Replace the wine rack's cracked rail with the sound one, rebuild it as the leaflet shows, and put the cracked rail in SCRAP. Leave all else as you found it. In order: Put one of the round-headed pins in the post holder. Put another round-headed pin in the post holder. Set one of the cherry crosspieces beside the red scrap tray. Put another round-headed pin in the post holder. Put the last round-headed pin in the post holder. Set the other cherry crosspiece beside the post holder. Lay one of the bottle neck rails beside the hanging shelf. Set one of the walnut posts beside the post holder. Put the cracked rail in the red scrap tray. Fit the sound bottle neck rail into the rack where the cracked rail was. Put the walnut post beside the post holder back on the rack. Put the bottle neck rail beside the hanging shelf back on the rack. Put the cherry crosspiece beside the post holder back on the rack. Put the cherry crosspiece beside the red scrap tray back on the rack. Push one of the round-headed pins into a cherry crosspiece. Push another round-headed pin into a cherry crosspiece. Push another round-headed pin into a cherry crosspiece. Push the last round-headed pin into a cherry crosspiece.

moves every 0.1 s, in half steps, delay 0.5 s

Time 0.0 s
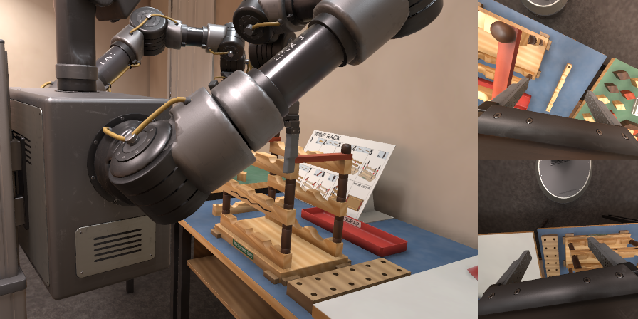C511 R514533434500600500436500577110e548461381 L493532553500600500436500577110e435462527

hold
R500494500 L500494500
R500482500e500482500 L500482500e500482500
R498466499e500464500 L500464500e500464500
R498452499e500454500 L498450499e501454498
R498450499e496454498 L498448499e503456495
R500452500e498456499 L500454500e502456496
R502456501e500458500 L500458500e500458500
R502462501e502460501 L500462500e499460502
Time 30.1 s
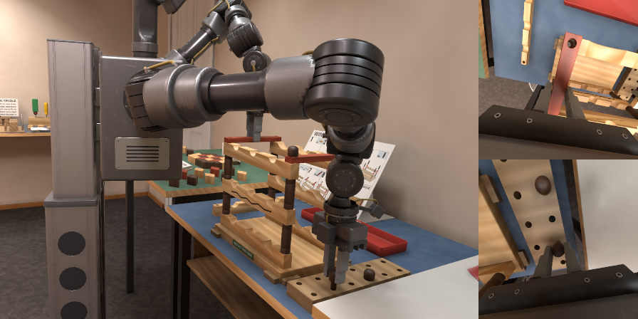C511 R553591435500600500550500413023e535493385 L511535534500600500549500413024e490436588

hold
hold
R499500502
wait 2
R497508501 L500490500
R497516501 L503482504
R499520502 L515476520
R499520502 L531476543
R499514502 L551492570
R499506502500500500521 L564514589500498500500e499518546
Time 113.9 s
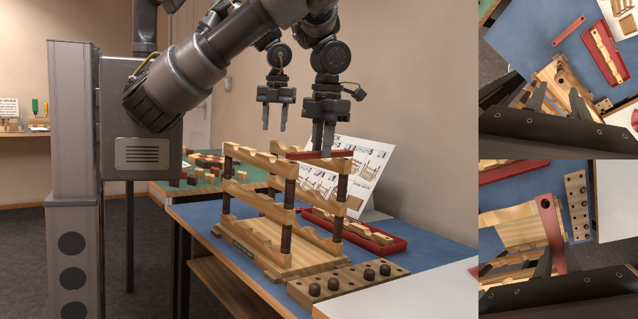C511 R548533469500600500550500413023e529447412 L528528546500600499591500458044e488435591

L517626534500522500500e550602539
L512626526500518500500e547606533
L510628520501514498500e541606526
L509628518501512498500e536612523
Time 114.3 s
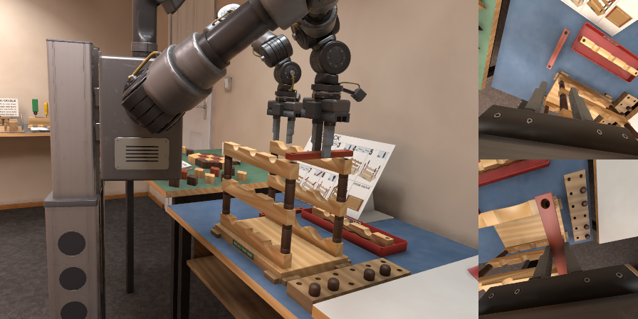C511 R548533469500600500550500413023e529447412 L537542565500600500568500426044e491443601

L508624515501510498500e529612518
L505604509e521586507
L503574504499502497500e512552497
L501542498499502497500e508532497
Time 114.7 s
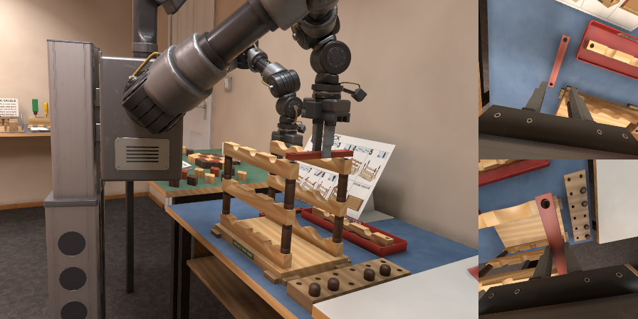C511 R548533470500600500550500413023e529447412 L540569572499600500555500417044e502465610

L499518497
L500504500
L500502500500500500500
hold
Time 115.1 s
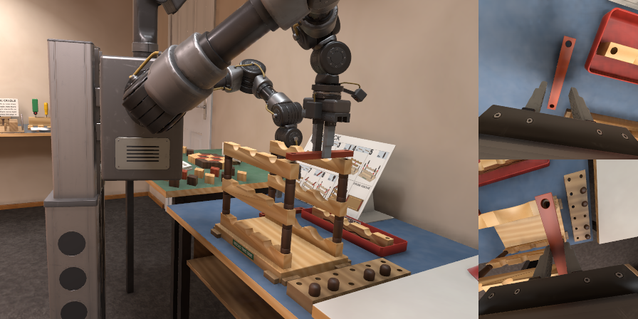C511 R548533470500600500550500413023e529447412 L542593575499600500550500414044e509486613

hold
L500500500
hold
L500506500
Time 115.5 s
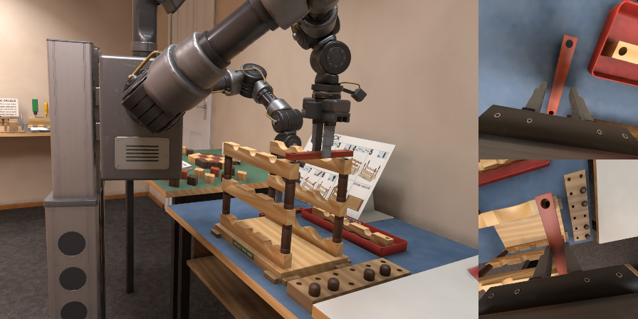C511 R548533469500600500550500413023e529447412 L542596575500600500550500413044e509491613

L500518500
L501528498
L501532498500498500500
L500526500
hold
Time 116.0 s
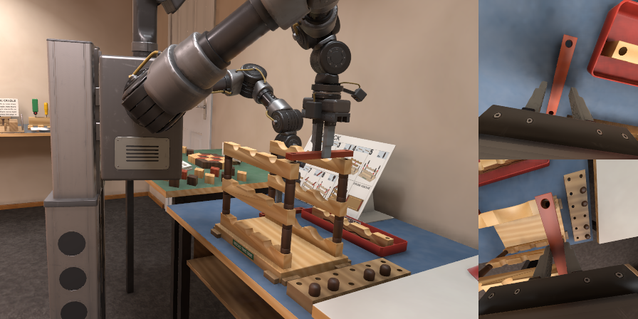C511 R548533469500600500550500413023e529447412 L542597575500600500549500413044e510491613

L500502500
L500500500500500500460
L500500500500500500460
L500500500500500500462
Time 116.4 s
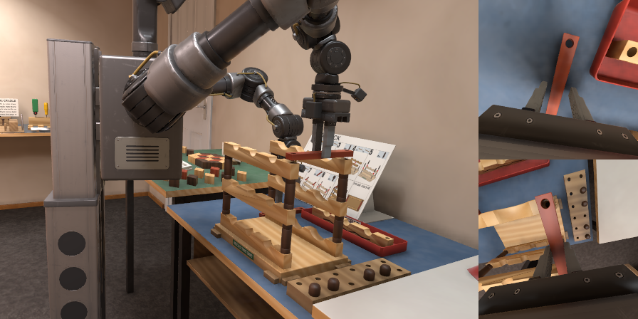C511 R548533469500600500550500413023e529447412 L542602575500600500550500413044e511495612

hold
hold
hold
R498506499
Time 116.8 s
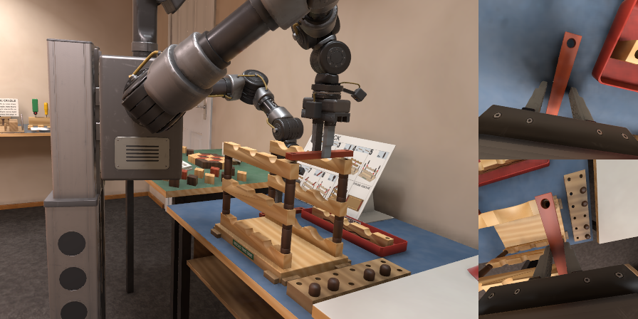C511 R548533469500600500550500413023e529447412 L542603575500600500550500414039e511496612

R497512501
R499510502
R500504500500500500521
hold
hold
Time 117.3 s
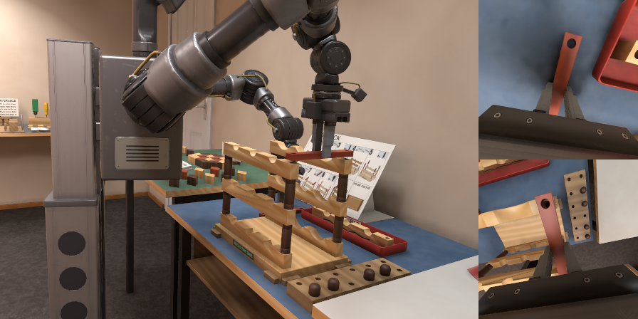C511 R548533469500600500550500413023e529447412 L542603575500600500550500414023e511496612

hold
hold
hold
L500498500
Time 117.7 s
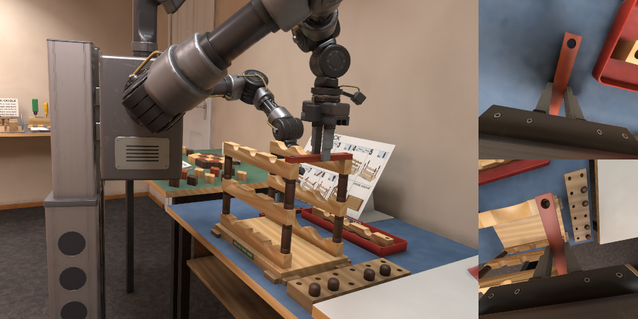C511 R548535470500600500550500413023e530448412 L542603575500600500550500414023e511496612

R500492500 L500490500
R503482499 L498476499
R522462490 L494440493
R548448483e480478504 L490404484e486426502
R581468469e493490510 L484384477e481412498
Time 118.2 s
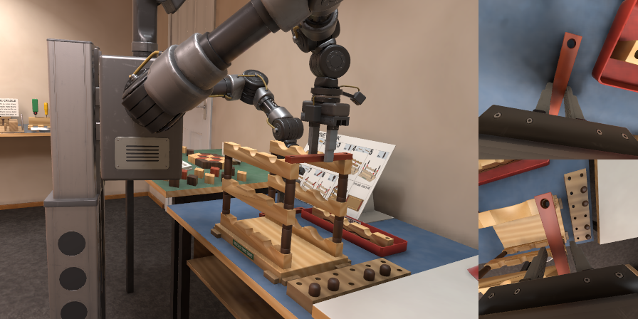C511 R548535470500600500550500413044e530448412 L542603575500600500550500414023e511496612

R602504461 L480380473e478414496
R602550461 L480380473e472412494
R590584467 L480378471
R572606474 L478378468
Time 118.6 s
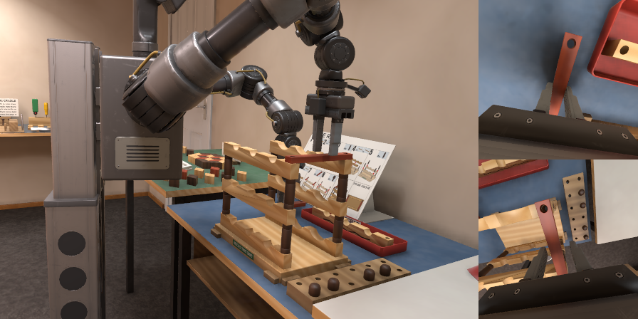C511 R551529468500600500550500413044e528446411 L542595574500600500550500414023e510492613

R554614479e552584498 L474380466
R541622484 L468382461
R533628487e542592495 L465388453
R527632490e537598495 L454404437
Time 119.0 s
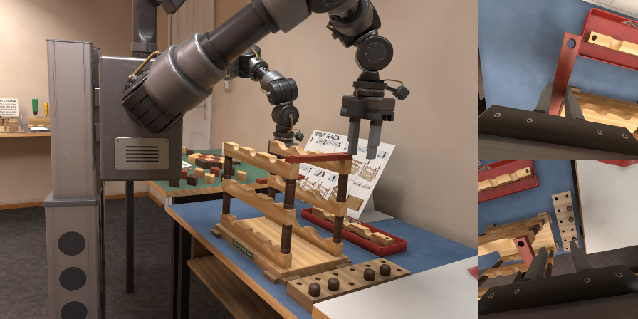C511 R571533461499600500550501413044e530448414 L538569569501600500550500414023e505473612

R523630493e533604495 L441426422
R516624494e527602499 L432450409499502502500
R509618495e520588505 L429470405
R504594497e512562508 L440496421
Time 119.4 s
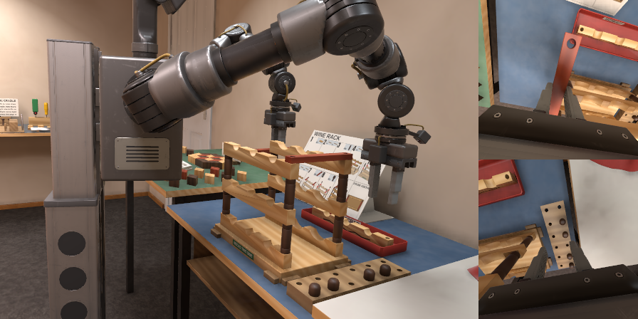C511 R583557457499600500550500413044e541464415 L532543561501600500550500414023e497456609

R500566500501500498460 L456514442
R498534504501500498460 L475520468
R498512504501500498460 L492516489
R499502502500500500466 L498510499
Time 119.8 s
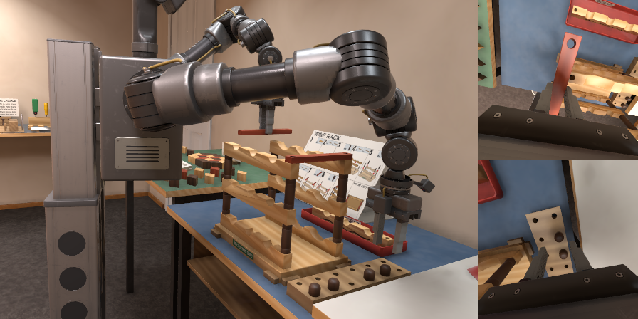C511 R587584455499600500550500413044e548486415 L519529544501600500550500413023e493444601

L500506500
R500500500 L500502500
hold
hold
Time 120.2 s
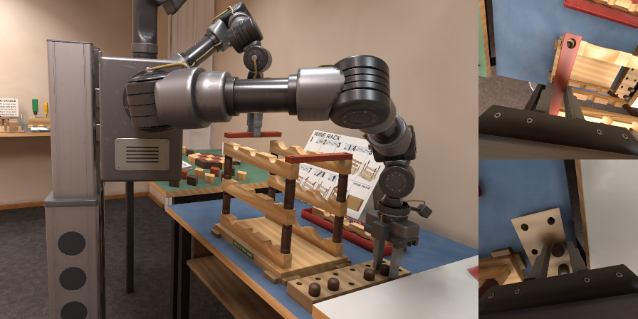C511 R587596455500600500550500413027e550495416 L511531534500600500550500413023e495443593

L500506500
L498512499
L498512499
L500506500502500501521
hold
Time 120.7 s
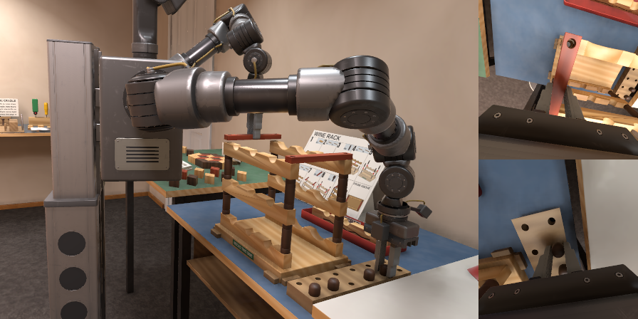C511 R587596455500600500550500413023e550496416 L511533534500600500550500413023e496444593

L500500500500500500500
hold
R500498500
R500488500 L500494500
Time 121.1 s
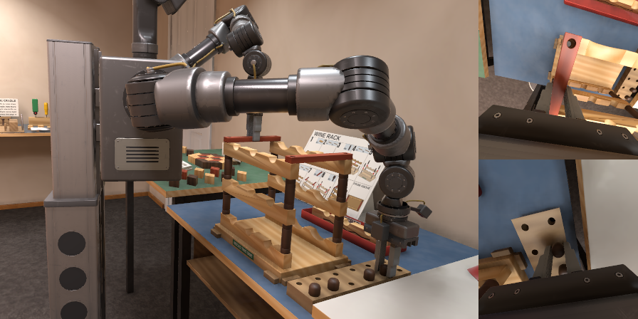C511 R587596455500600500550500413023e550496416 L511534534500600500550500413023e497445592

R500474500 L498482504e486484502
R500460500 L491456520
R496446503 L481434542
R492422507 L467438571
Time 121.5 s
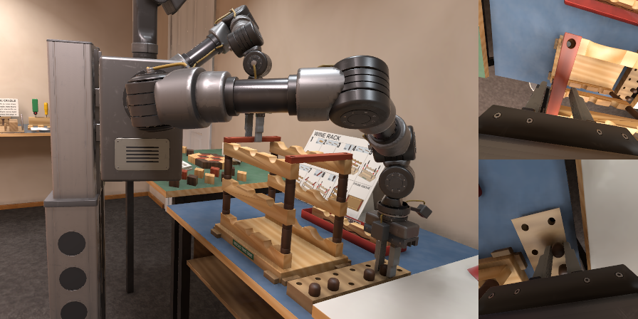C511 R587596455500600500550500413023e550496416 L511535534500600500550500413044e497445592

R489400515 L457458592
R484388521 L453476606e422496596
R478384523 L451486610e418504596
R475386526 L451494605e420516591
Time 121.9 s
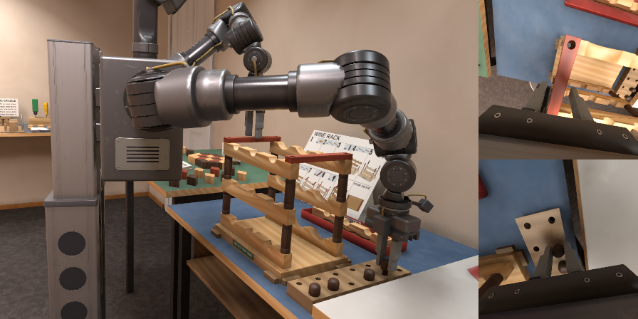C511 R588591455500600500550500413023e550492416 L511530535500600500550500413044e494442594

R473384529e471412520 L454496598e422522583
R469390534e468410527 L466498577e437518559
R464390539e461408531 L477500553e451508534
R461394541e461416532 L488500525e474500514
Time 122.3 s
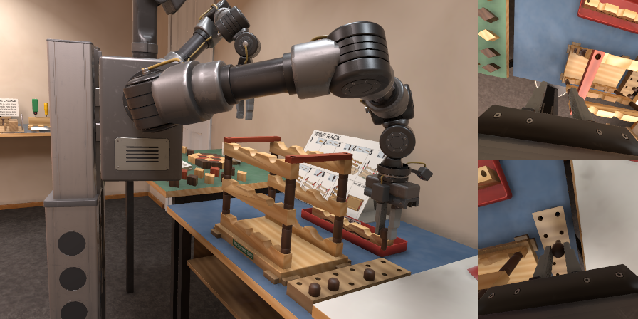C511 R585571457500600500550500413023e547481414 L503520553500600500550500413044e478438612

R458396542e454416536 L497500507e490498502
R457406544e456428537 L500500500
R458420547e462444535
R466458539
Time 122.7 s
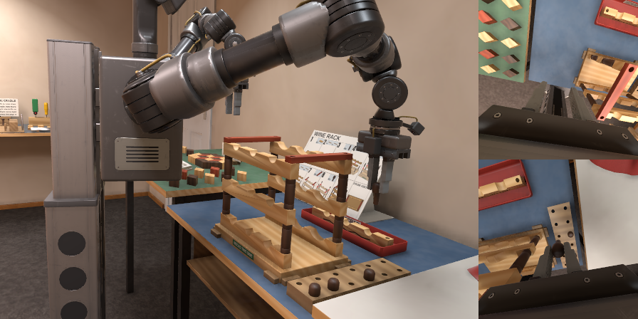C511 R580547464500600500550500413023e541463417 L494519573500600499550499413044e462442629

R476494528
R487512514
R496516503
R501512498
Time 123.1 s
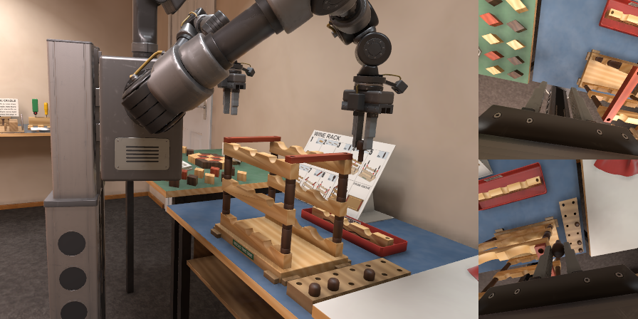C511 R571525473500600500550500413023e532446424 L492519577500600500550500413044e459442631

R500506500
hold
hold
hold
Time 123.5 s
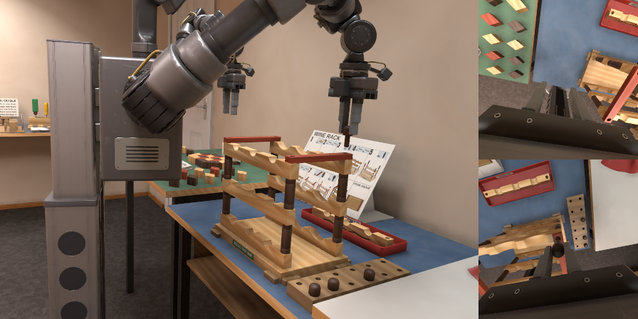C511 R565520479500600500550500413023e529442428 L492519577500600500550500413044e459442631

hold
R500508500
R499516502
R499522502
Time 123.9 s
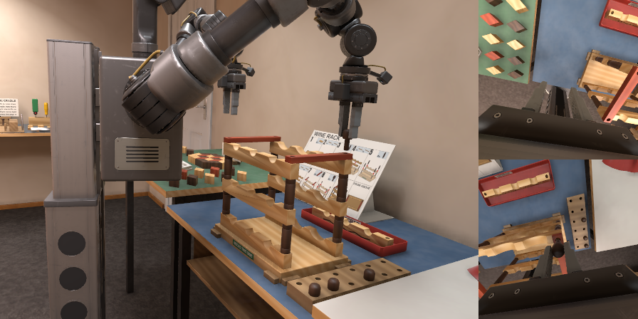C511 R565522479500600500550500413023e530443427 L492519577500600500550500413044e459442631

R500522500501500498500
R501520498
R501518498
R500512500
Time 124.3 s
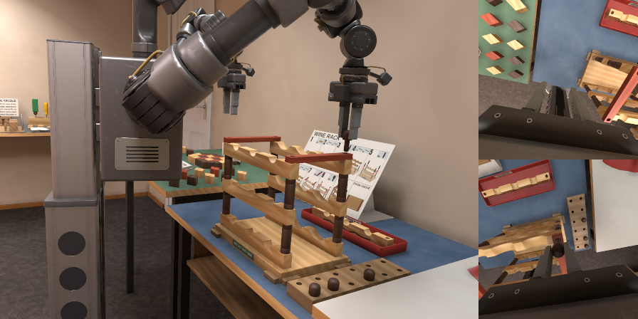C511 R565523479500600500550500413023e530444427 L492519577500600500550500413044e459442631

hold
hold
hold
R500506500
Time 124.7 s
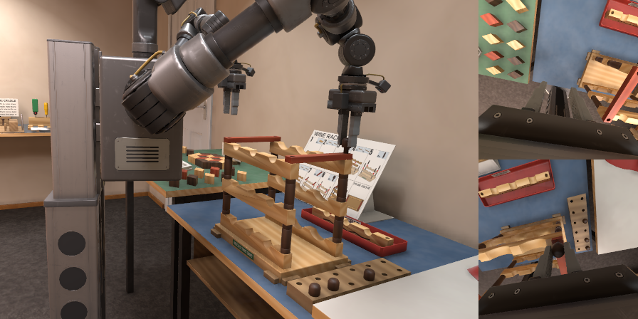C511 R565528479500600500550500413023e532446426 L492519577500600500550500413044e459442631

R500514500
R500512500
R500506500500500500521
hold
hold
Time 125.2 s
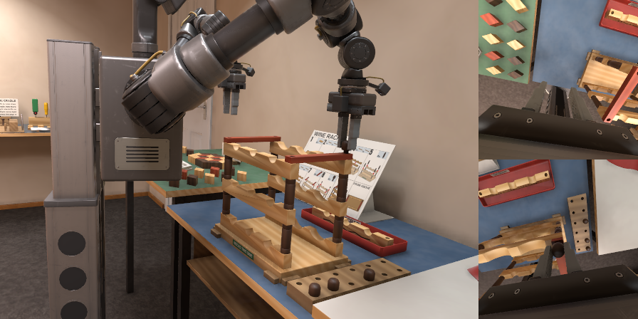C511 R565529480500600500550500413023e533447426 L492519577500600500550500413044e459442631

hold
hold
hold
R498496499
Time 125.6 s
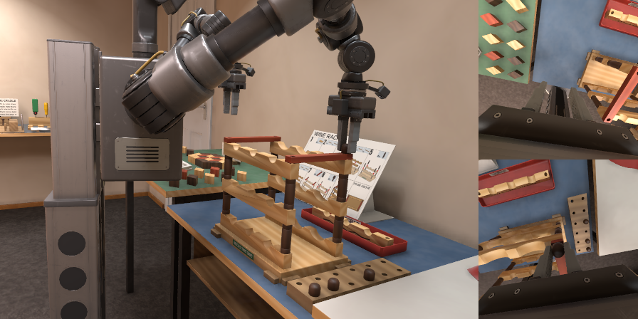C511 R565531480500600500550500413023e534448426 L492519577500600500550500413044e459442631

R498484499
R499470497
R491460481
R481462460
R469486430
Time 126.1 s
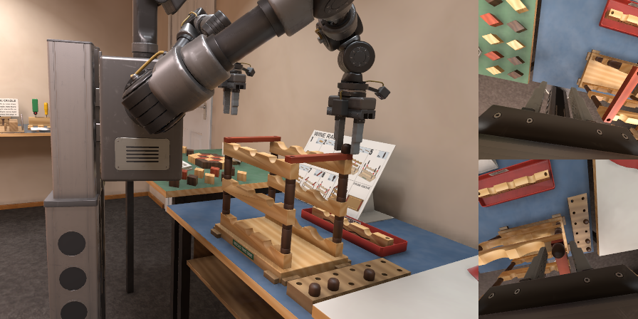C511 R565531480500600500550500413044e534448426 L492519577500600500550500413044e459442631

R458516405
R456546400e480524400
R459566408e485536409
R465580420e493548420
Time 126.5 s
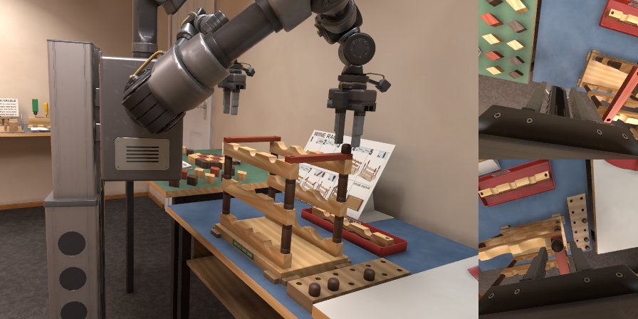C511 R565526478500600500550500413044e531445425 L492519577500600500550500413044e459442631

R469590430e499556431
R470598437
R473600443
R478606448
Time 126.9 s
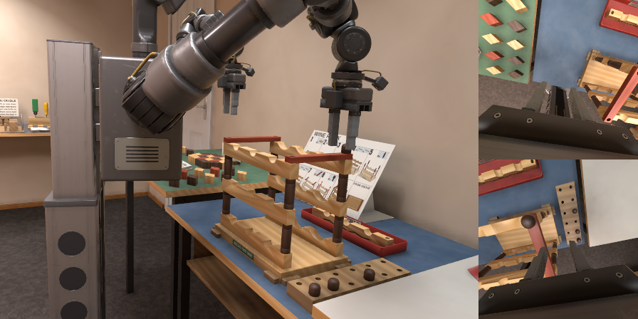C511 R557528460501600501550500413044e526447406 L492519577500600500550500413044e459442631

R480610453
R480612458e511590463
R481610460e506598463 L500500500
R485606466e505592471
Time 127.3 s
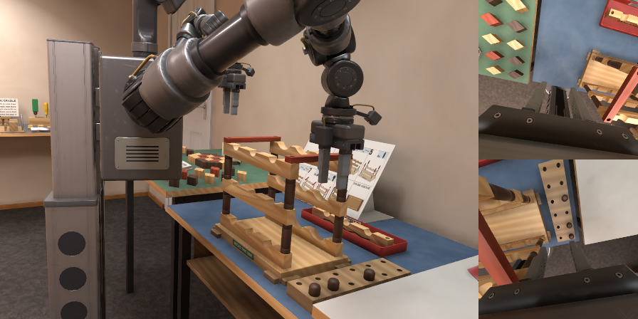C511 R549547445500600500550500413044e526459391 L492519577500600500550500413044e459442631

R489602475e505586480
R495582487e504572491
R497562496500500500460
R497532501500500500460
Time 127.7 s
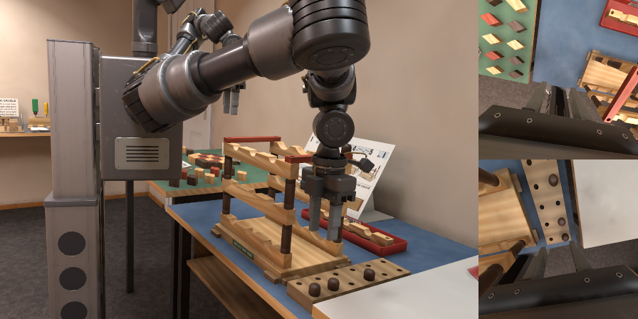C511 R545571435500600500550500413044e528476382 L492519577500600500550500413044e459442631

R499508502500500500460
R500500500500500500472
hold
hold
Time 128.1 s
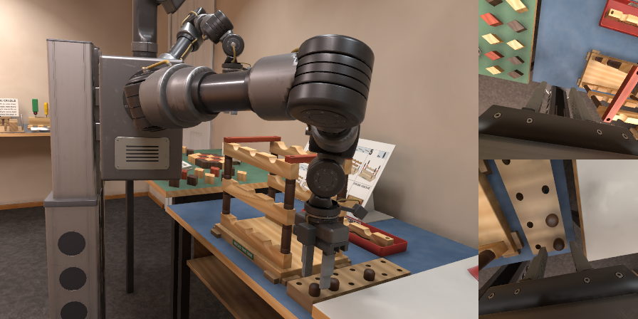C511 R542592429500600500550500413044e529494377 L492519577500600500550500413044e459442631

hold
hold
R500486500
R500472500
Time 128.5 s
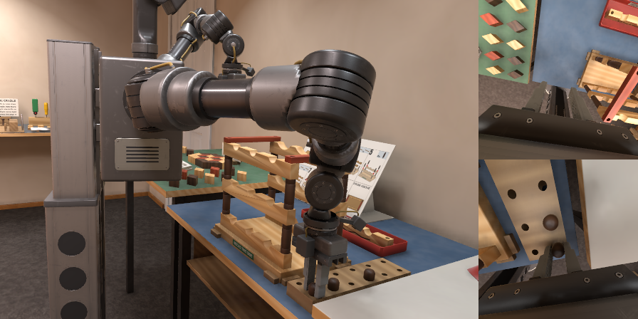C511 R542596429500600500550500413023e530497378 L492519577500600500550500413044e459442631

R500460500
R499446502
R496424509
R495404515
R492392523e491430509
R488386530e490408522
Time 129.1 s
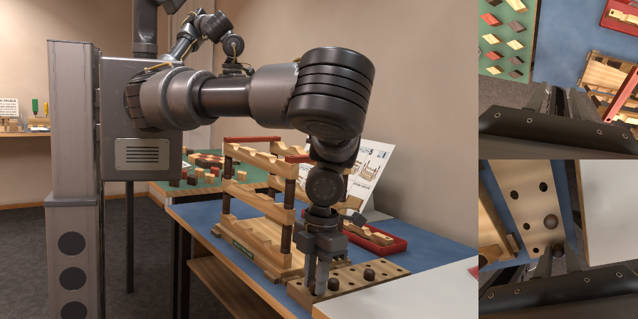C511 R542593429500600500550500413023e529496377 L492519577500600500550500413044e459442631

R487384533e486402526
R485384537e477398531
R482386543e473402534
R480390548e476412537
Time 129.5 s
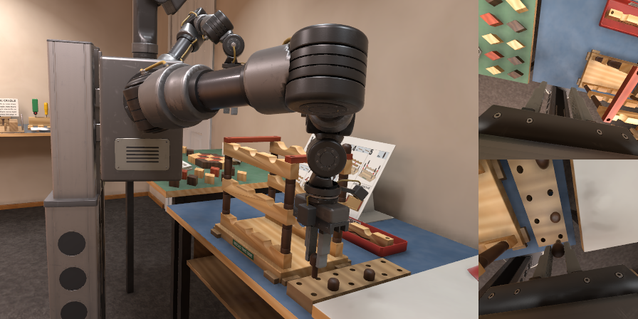C511 R542578431500600501550500413023e526488376 L492519577500600500550500413044e459442631

R477394553e473414543
R477394558e464408549
R476402562e465418552
R476418562e475438550
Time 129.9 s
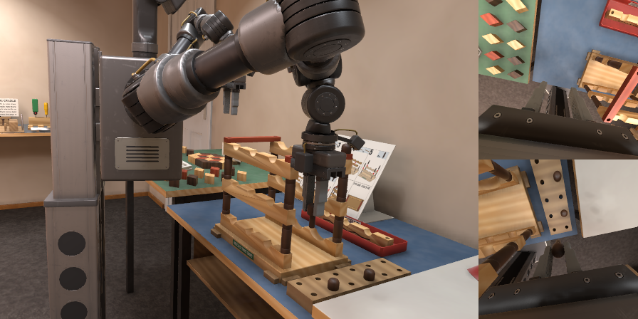C511 R539553437500600500550500413023e523468381 L492519577500600500550500413044e459442631

R481456551
R488494534
R495514515
R498514504
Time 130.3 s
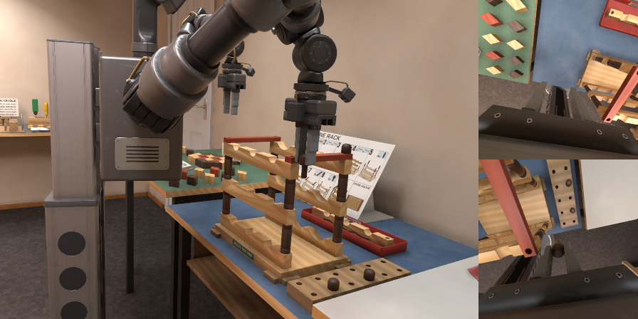C511 R535530448500600500550500413023e516448390 L492519577500600500550500413044e459442631

R498510499
R500506500
hold
hold
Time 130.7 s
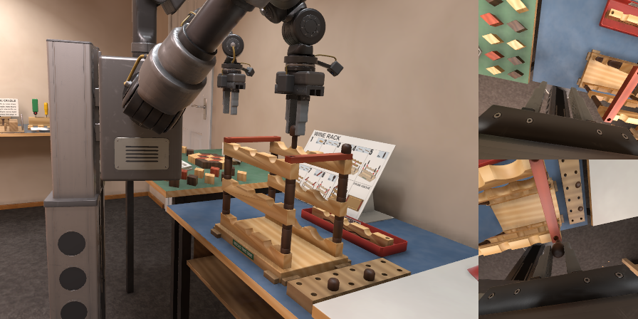C511 R530520459500600500550500413023e514440398 L492519577500600500550500413044e459442631

R500500500
hold
hold
hold
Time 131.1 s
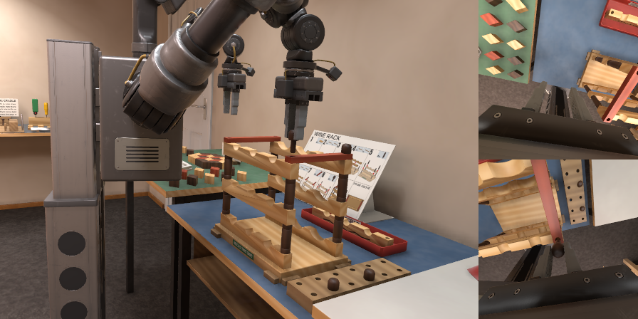C511 R530522459500600500550500413023e515441399 L492519577500600500550500413044e459442631

R500508500
R500518500
R500522500
R500522500
R498520499
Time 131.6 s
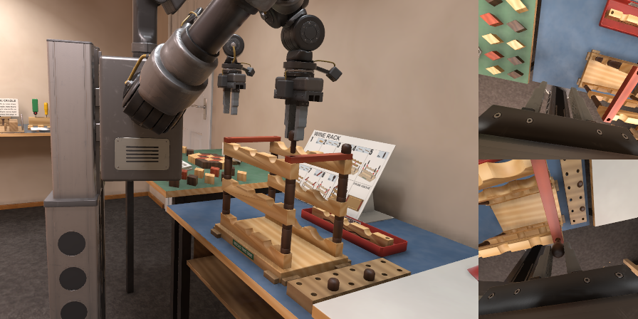C511 R530522460500600500550500413023e516441399 L492519577500600500550500413044e459442631

R500518500
R500512500
hold
hold
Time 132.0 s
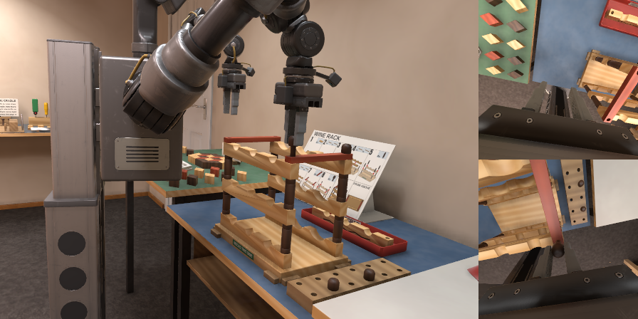C511 R530526460500600500550500413023e517442399 L492519577500600500550500413044e459442631

hold
R500506500
R500512500
R500512500
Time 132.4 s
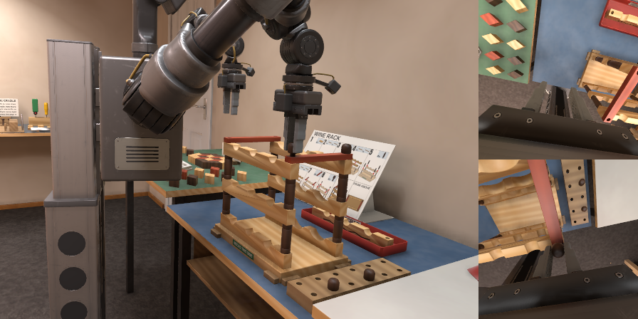C511 R530529460499600500550500413023e519444399 L492519577500600500550500413044e459442631

R500506500500500500521
hold
hold
hold
hold
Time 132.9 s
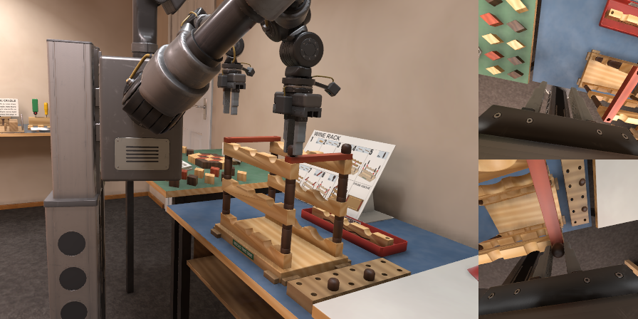C511 R530531460500600500550500413023e520445399 L492519577500600500550500413044e459442631

hold
R500498500
R500484500
R503468499e480480500
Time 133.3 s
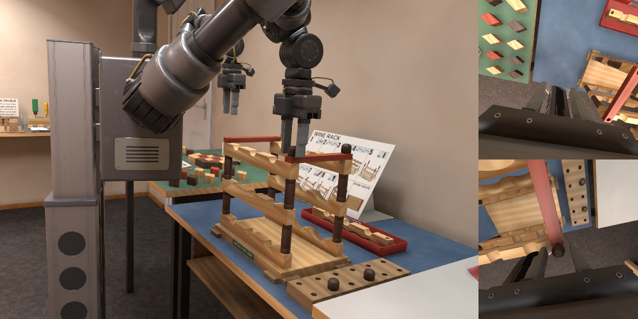C511 R530531460500600500550500413044e520445399 L492519577500600500550500413044e459442631

R518456495
R540452490
R572476483
R597510477
R602546475e538530513
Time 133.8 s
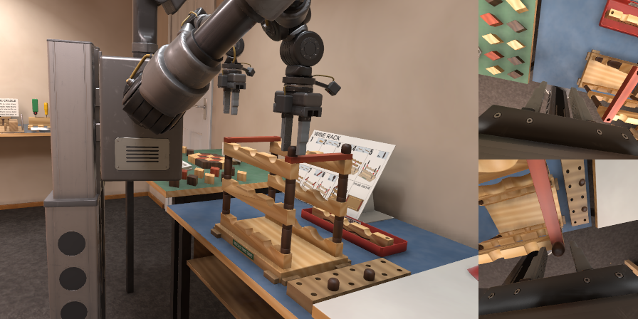C511 R531529460500600500550500413044e520445399 L492519577500600500550500413044e459442631

R594570478
R581586478
R572594483
R562602485
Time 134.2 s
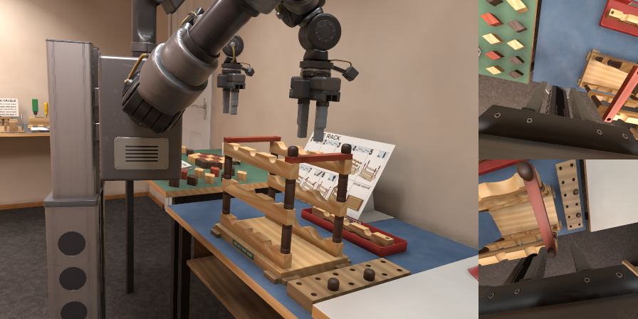C511 R541522457499600500550501413044e517442399 L492519577500600500550500413044e459442631

R550610488
R538616489e544580501
R532616493e544596496
R528618493e538596498
